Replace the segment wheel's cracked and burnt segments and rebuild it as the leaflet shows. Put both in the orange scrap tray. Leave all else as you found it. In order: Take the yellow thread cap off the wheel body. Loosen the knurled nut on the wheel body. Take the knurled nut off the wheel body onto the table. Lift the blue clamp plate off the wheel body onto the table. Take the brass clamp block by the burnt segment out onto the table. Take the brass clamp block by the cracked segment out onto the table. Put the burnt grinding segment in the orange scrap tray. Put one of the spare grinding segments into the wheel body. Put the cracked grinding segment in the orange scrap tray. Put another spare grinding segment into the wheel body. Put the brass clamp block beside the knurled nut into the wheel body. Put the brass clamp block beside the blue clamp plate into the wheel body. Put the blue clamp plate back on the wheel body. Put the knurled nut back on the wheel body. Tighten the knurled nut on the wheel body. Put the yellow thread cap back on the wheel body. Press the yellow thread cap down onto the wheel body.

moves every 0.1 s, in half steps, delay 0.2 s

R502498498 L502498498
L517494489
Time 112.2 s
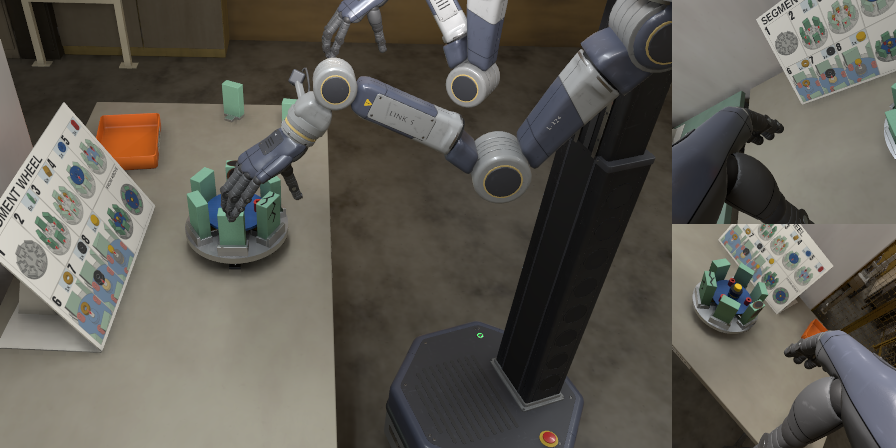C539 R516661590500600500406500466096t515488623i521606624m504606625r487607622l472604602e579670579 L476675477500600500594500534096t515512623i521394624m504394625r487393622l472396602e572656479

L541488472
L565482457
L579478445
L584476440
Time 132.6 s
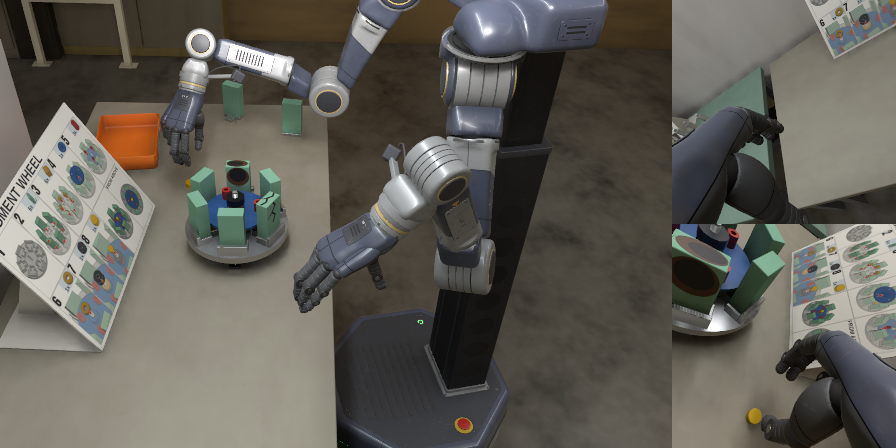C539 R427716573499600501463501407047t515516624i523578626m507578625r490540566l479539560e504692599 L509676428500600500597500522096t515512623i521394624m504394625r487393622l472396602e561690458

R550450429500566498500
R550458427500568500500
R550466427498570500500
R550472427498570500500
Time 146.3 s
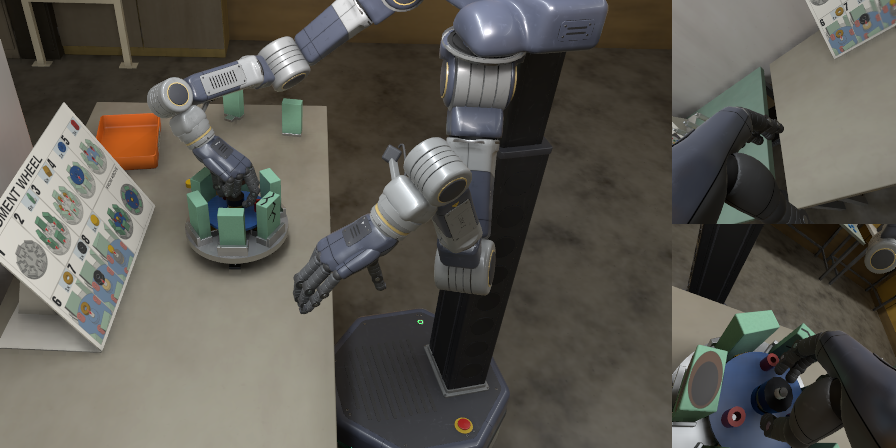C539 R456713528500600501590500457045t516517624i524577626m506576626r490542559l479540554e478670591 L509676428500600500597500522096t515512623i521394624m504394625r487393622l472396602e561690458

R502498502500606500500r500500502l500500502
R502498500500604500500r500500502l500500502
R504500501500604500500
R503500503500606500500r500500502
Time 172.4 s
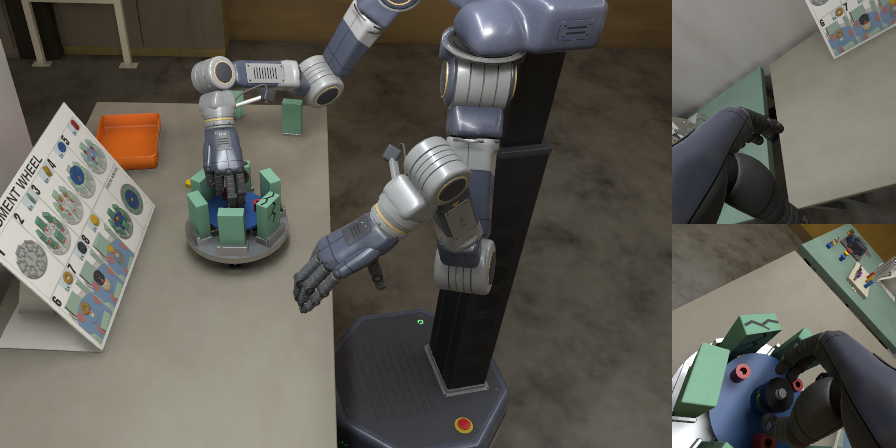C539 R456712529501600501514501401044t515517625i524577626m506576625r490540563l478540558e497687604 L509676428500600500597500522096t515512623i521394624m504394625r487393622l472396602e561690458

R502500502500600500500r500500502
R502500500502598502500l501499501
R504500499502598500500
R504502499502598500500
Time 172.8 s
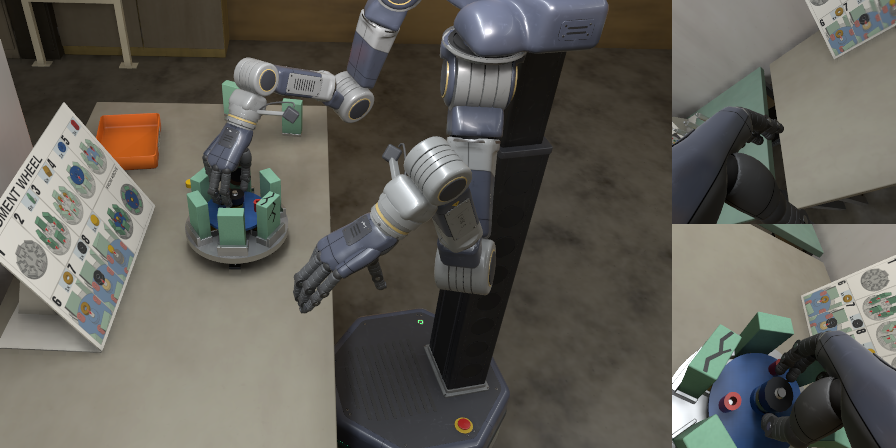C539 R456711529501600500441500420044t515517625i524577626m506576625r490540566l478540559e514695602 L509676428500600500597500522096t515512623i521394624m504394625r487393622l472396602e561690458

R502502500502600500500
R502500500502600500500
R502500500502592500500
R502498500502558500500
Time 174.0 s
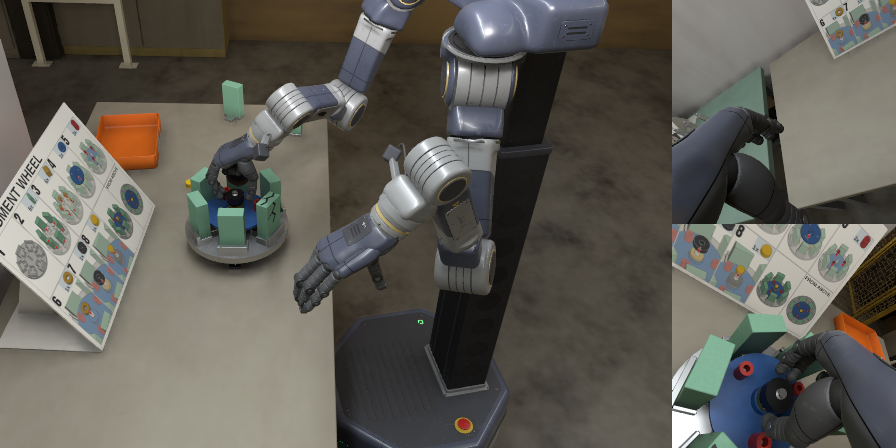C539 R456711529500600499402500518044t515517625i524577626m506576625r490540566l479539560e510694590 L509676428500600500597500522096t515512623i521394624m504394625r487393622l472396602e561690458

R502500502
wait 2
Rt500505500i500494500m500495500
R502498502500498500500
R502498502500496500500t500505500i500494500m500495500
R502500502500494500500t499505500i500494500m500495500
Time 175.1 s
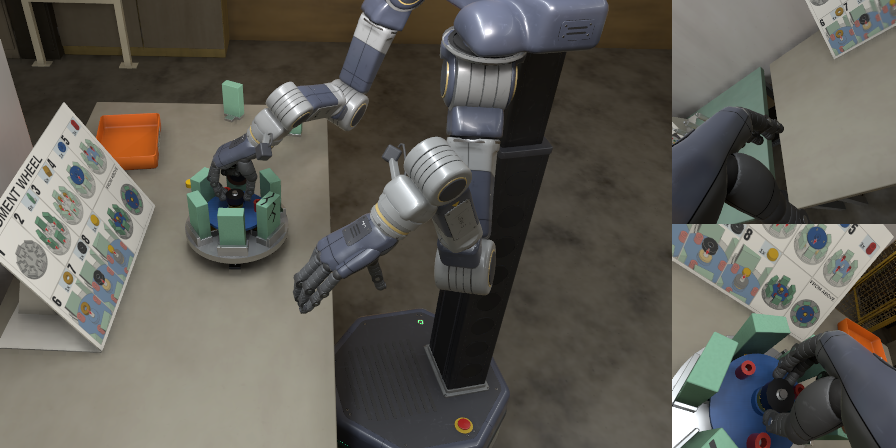C539 R456711529500600500401500511033t515521625i524569626m506569626r490540566l479539560e511694591 L509676428500600500597500522096t515512623i521394624m504394625r487393622l472396602e561690458

R502500502498422500500t501522494i498490497m500491497r500500497l501500497
R502498502498408500500t501522494i498489497m500490497r500500497l501500497
R502498502500402500500r500500497
R500500500500402502500r500500497l500500498
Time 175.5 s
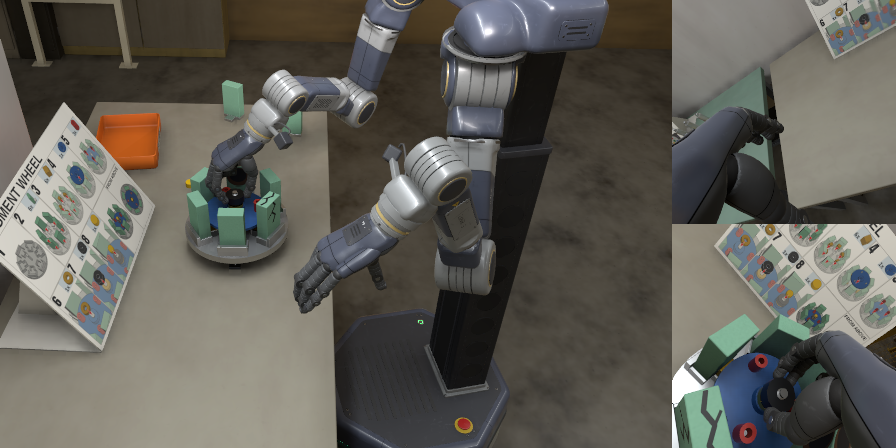C539 R456712529501600500407501463030t516524624i524569625m506569625r490540563l479539557e516696597 L509676428500600500597500522096t515512623i521394624m504394625r487393622l472396602e561690458

R500498500498402502500r500500497l500500498
R502498502498400500500
R500500500500400500500t500522494r500501497l500501498
R500500500500400500500
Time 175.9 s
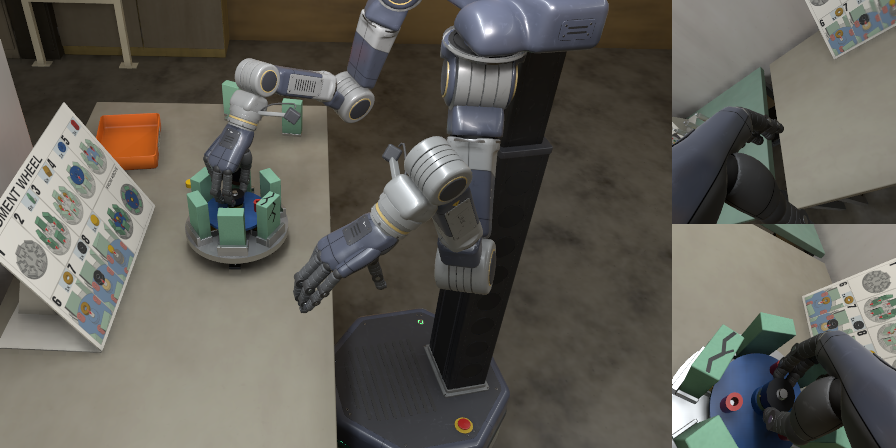C539 R456712529500600500458500409030t516524624i523568625m506569625r490540560l479539554e514695602 L509676428500600500597500522096t515512623i521394624m504394625r487393622l472396602e561690458

R502498500500400500500
R502500500500402500500r500501499l500501499
R500500500500402498500
R500498500500400498500e418432462
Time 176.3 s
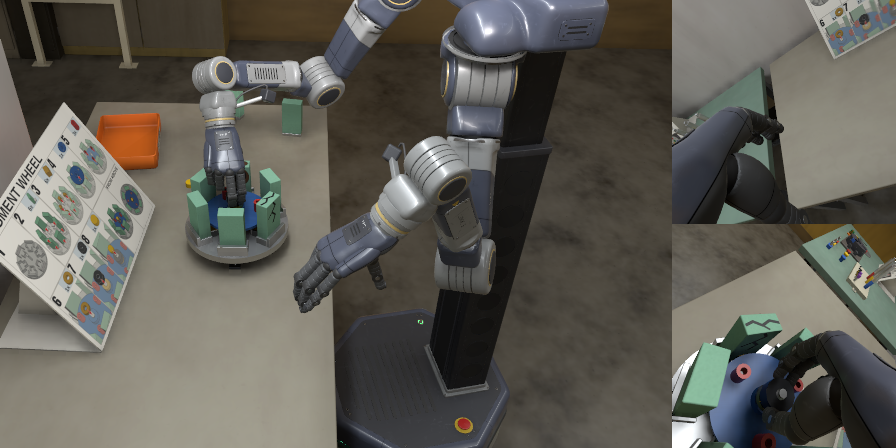C539 R456712529500600501532501405030t517523624i523568625m506568625r490541557l479540552e497687603 L509676428500600500597500522096t515512623i521394624m504394625r487393622l472396602e561690458

R502500500500400500500t498522494r499501499l500501499
R502500500500400500500
R502500500502400500500
R502498498502408500500
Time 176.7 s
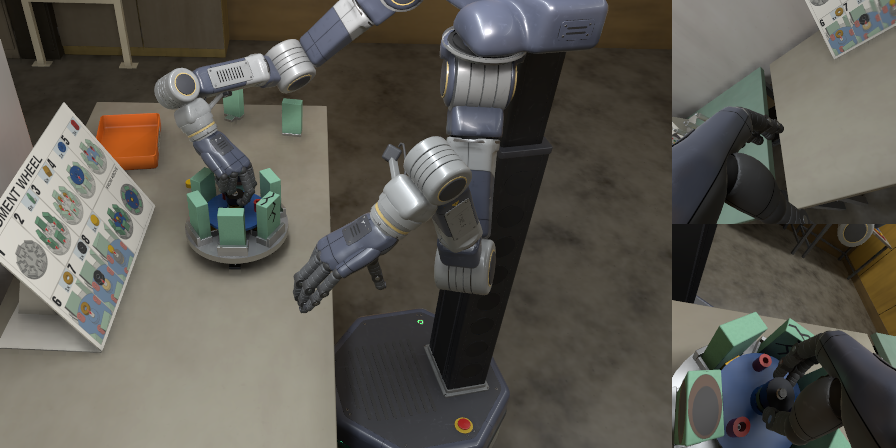C539 R456712529500600500588500453030t517524624i524568625m506568625r490542556l478542551e481674596 L509676428500600500597500522096t515512623i521394624m504394625r487393622l472396602e561690458

R502498498502442500500
hold
hold
hold
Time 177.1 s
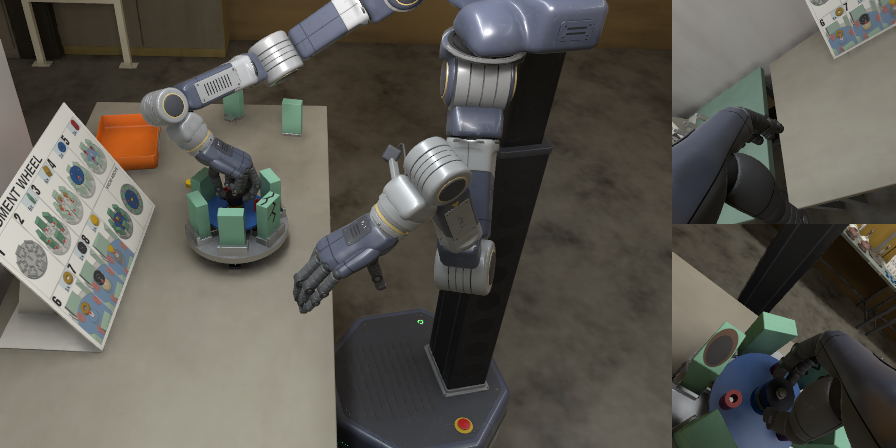C539 R456712529500600500600500505030t516524624i524569625m506569625r490542556l478542551e474664584 L509676428500600500597500522096t515512623i521394624m504394625r487393622l472396602e561690458

R502480498e489482502
R502460498502502500500e482470508
R504440491500516500500e481468514
R506430481500532500500e479466520
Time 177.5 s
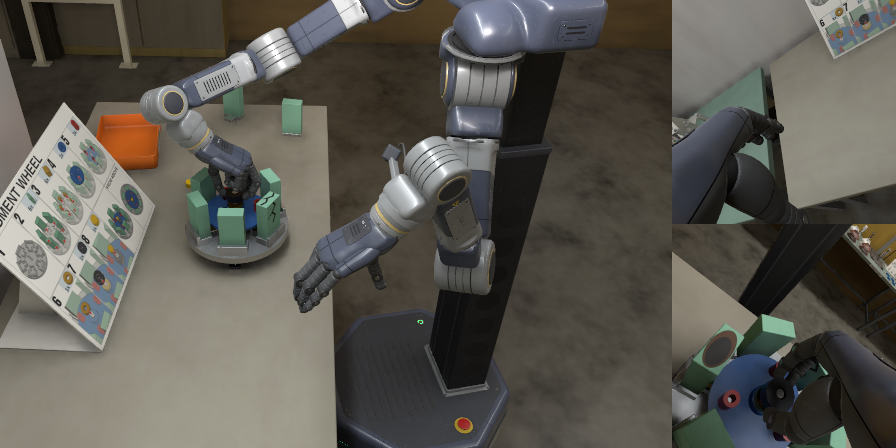C539 R456709529500600500600500505030t516524624i524569625m506569625r490542556l478542551e473662584 L508676428500600500597500522096t515512623i521394624m504394625r487393622l472396602e561690458

R510444473502552500500e479468530
R513468468502566500500e492490537
R514484464500572500500e505516534
R512492462500574500500e514530532
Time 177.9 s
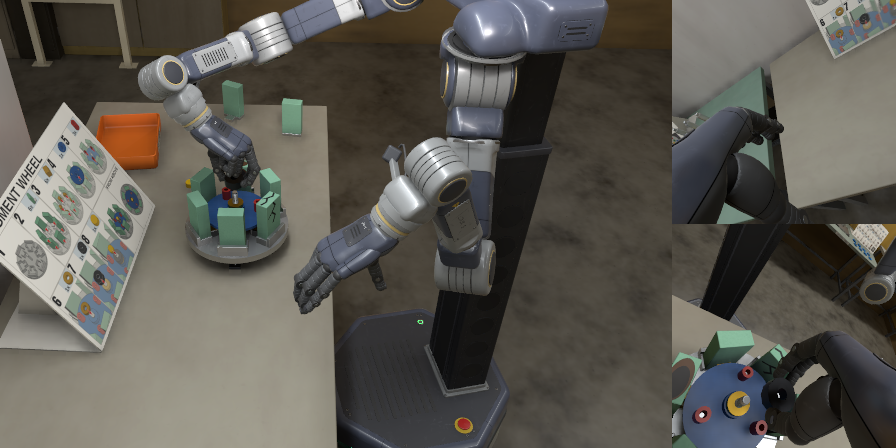C539 R457697523500600501597501475030t514524624i524568625m506569625r490542556l478542551e469655589 L509676428500600500597500522096t515512623i521394624m504394625r487393622l472396602e561690458

R512498462500574500500e521540527
R512502462498572500500e526544522
R512506462498572500500
R512506462500574502500
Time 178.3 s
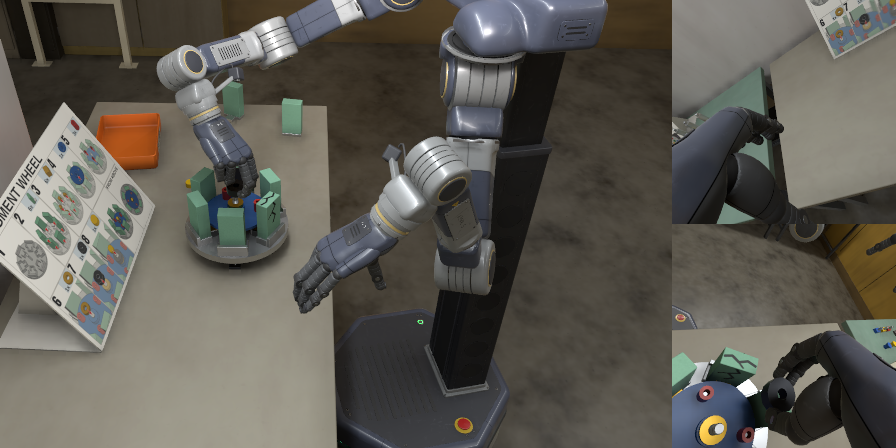C539 R460696514500600501568501427030t514524624i524568625m506569625r490542556l478542551e471661596 L509676428500600500597500522096t515512623i521394624m504394625r487393622l472396602e561690458

R512508464500574502500
R512510464500574500500
R512512462500572500500
R515516460500572502500t502521494m500489496r500501500
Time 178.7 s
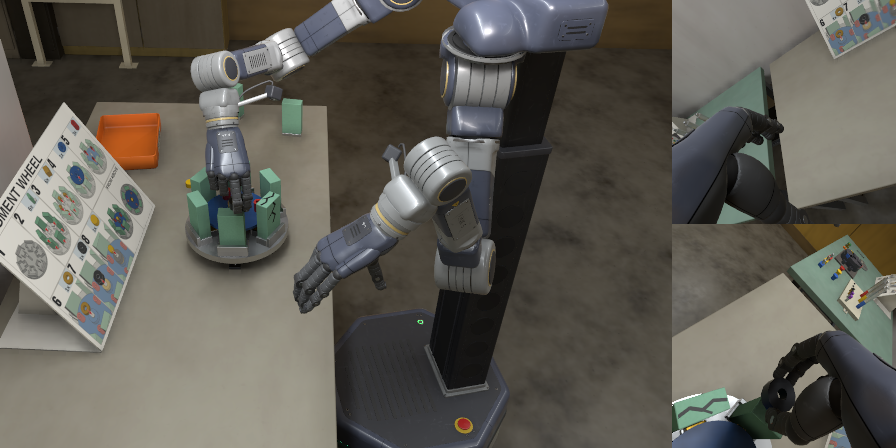C539 R462698506500600501518501402030t514524624i524568625m506569625r490542556l478542551e477669600 L509676428500600500597500522096t515512623i521394624m504394625r487393622l472396602e561690458

R515520460500574502500
R512524462500574500500
R512532462500572500500e517514450
R512540464502574502500e519512441
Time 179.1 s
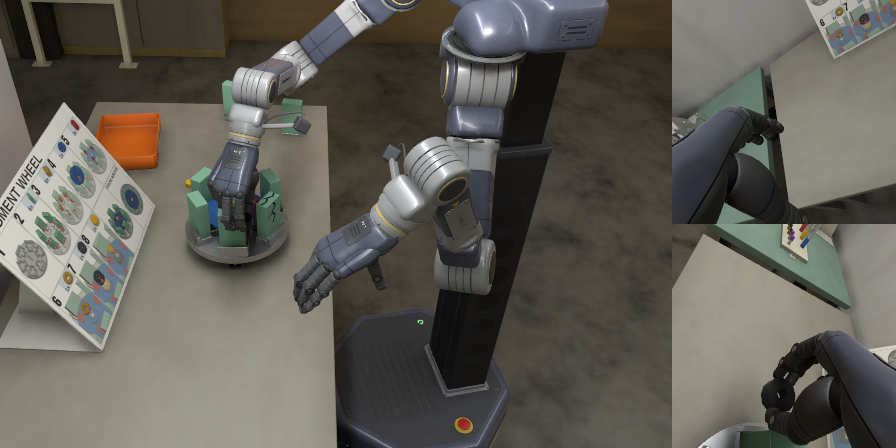C539 R464702496501600500463501407030t514524624i524568625m506569625r490543556l478542551e482675595 L509676428500600500597500522096t515512623i521394624m504394625r487393622l472396602e561690458

R512554464502574502500e525512432
R514570464500572502500e530508427
R511586470500560502500
R509598477502546500500t503521494
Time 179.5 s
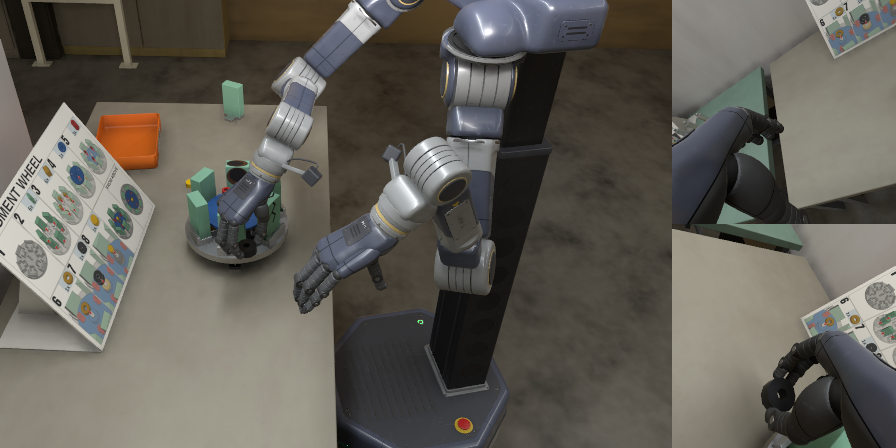C539 R467712487501600500419501441030t514524624i524568625m506569625r490543556l478542551e487678583 L509676428500600500597500522096t515512623i521394624m504394625r487393622l472396602e561690458

R506598489502530500500
R502588498500514502500
R502562502
R501534504
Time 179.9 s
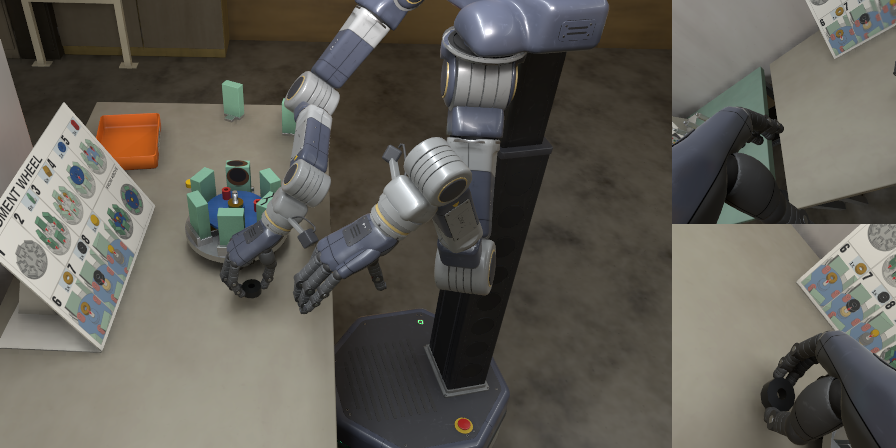C539 R468733482501600500405501468030t516524624i524569625m506569625r490543556l478542551e494680571 L509676428500600500597500522096t515512623i521394624m504394625r487393622l472396602e561690459

R501514504
hold
hold
R502500502t501511498i499494499m500495498
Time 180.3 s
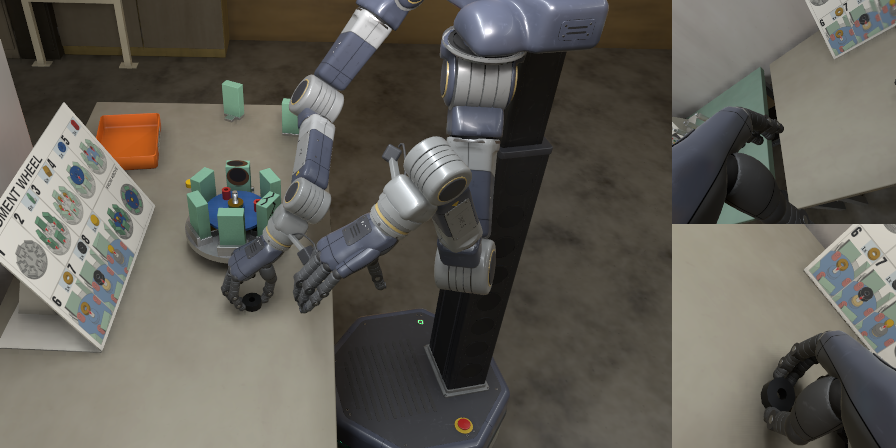C539 R468740482500600499405500468030t516524624i524569625m506569625r490543556l478542551e496681571 L509676428500600500597500522096t515512623i521394624m504394625r487393622l472396602e561690459

Rt500499500i500499500m500499500
Rt500498500i500501500m500501500
Rt500498500i500503500m500503500
Rt500497500i500504500m500504500
Rt500493500i500508500m500508500r500499502l500499501
Rt500494500m500506500r500499504l501497503
Rl500499504
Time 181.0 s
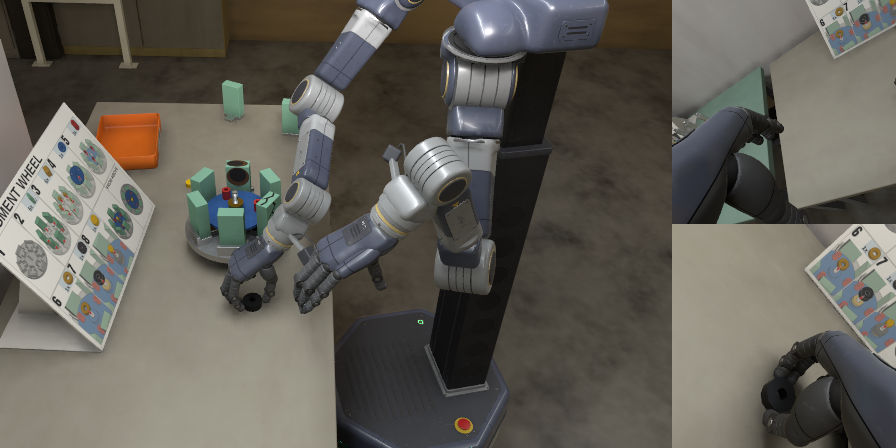C539 R468740482500600500405500468036t516521624i524572626m506572625r490543556l478542551e496681570 L509676428500600500597500522096t515512623i521394624m504394625r487393622l472396602e561690459

Rr500499506l500499503
Rl500501504
Rm501500500r500499505l501499504
Rt499500500r500500502
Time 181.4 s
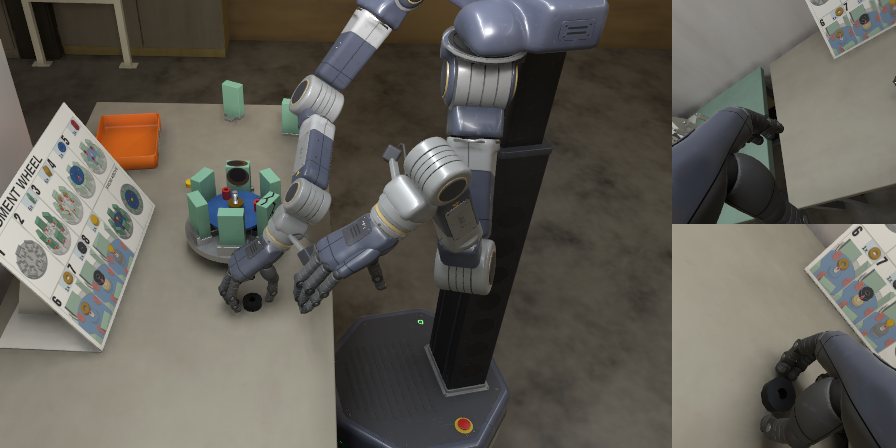C539 R468740482500600500405500468048t516515624i524578626m506578625r490541561l478540555e496681570 L509676428500600500597500522096t515512623i521394624m504394625r487393622l472396602e561690459

R502486502r500500502l501499502
R502464502e486490499
R499438504500498500500
R497414512500494500500
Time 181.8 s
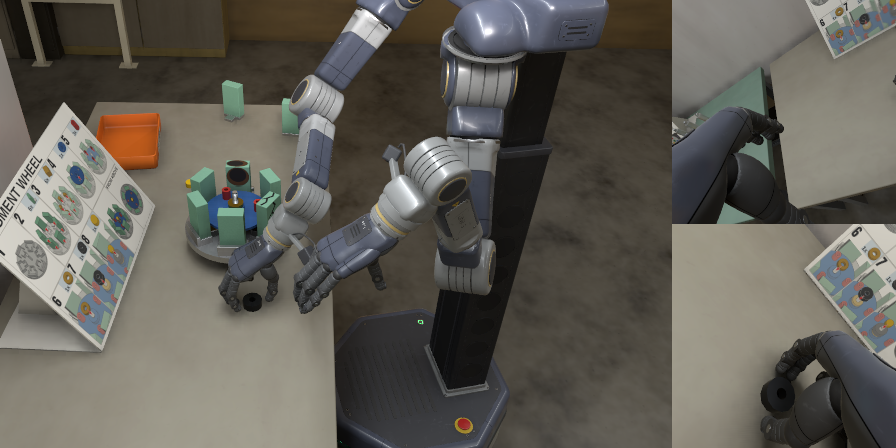C539 R468739482500600500405500468049t515515624i524578626m507578625r490541566l479539559e496681571 L509676428500600500597500522096t515512623i521394624m504394625r487393622l472396602e561690458

R497404524500482500500
R492404537500468500500
R487412552502456498500e470496565
R484424566502444500500e472496582
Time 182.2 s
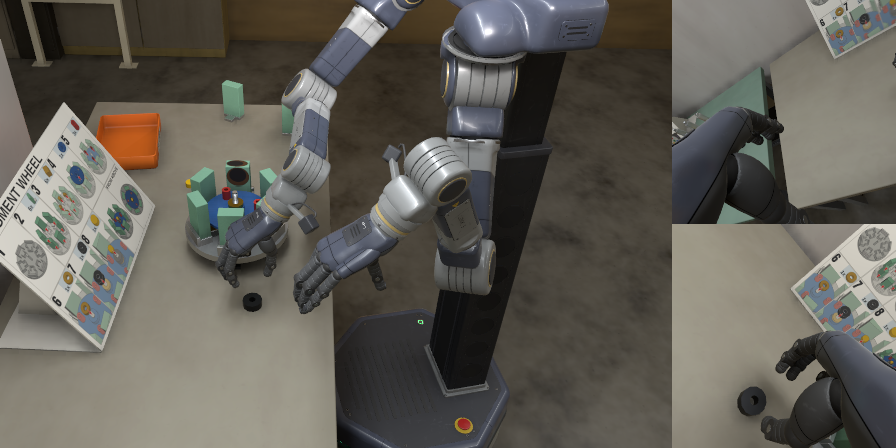C539 R468722485500600499408500462049t515515624i524578626m507578625r490541566l479539559e492680575 L509676428500600500597500522096t515512623i521394624m504394625r487393622l472396602e561690459

R482438576500434500500e482498594
R481452580500430498500e488496596
R480464582500430498500e491490588
R480470582500428500500
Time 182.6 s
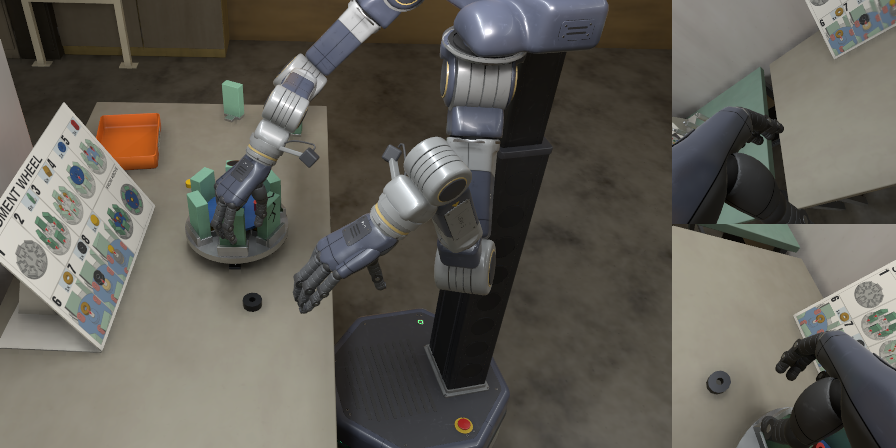C539 R464705498500600500431500428049t515515624i524578626m507578625r490541566l479539559e487679592 L509676428500600500598500522096t515512623i521394624m504394625r487393622l472396602e561690458

R481476580500428500500
R479482579500430498500
R481494572500438498500
R486510556498452498500
